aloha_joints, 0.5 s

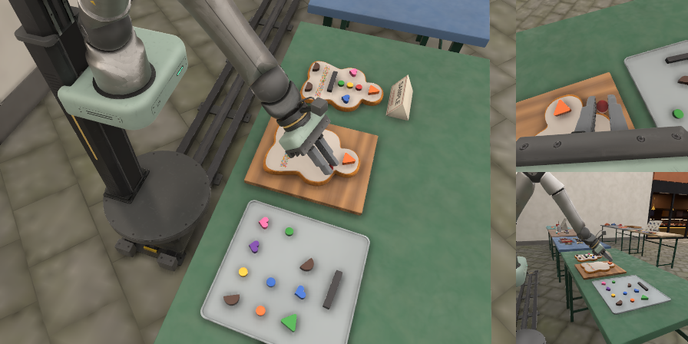R joints 34 32 26 120 -143 21 -42, 621 -136 92, 69 -20 -69, -28 -96 0, 17. Torso joints 446. Camera 624 -662 783, -17 55 -82, 95 31 1
[0.596, 0.565, 0.459, 2.092, -2.487, 0.369, -0.738, 0.15, 0.446]

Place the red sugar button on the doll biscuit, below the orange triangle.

[0.498, 0.644, 0.513, 2.145, -2.495, 0.525, -0.699, 0.11, 0.446]
